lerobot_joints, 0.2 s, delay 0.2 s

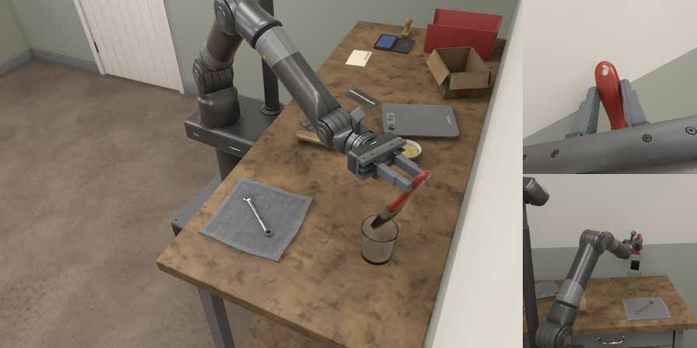R joints -59 38 8 81 1 -32 -6, 429 798 279, 43 90 5, 90 -43 0, 30. Camera 1036 916 830, -59 -45 -67, -55 83 -8
{"j1.pos": -59.3, "j2.pos": 38.4, "j3.pos": 8.0, "j4.pos": 80.6, "j5.pos": 1.3, "j6.pos": -31.7, "j7.pos": -6.1, "grip.pos": 27}

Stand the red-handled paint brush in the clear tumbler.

{"j1.pos": -58.8, "j2.pos": 40.8, "j3.pos": 8.4, "j4.pos": 85.0, "j5.pos": 0.3, "j6.pos": -38.5, "j7.pos": -5.7, "grip.pos": 0}
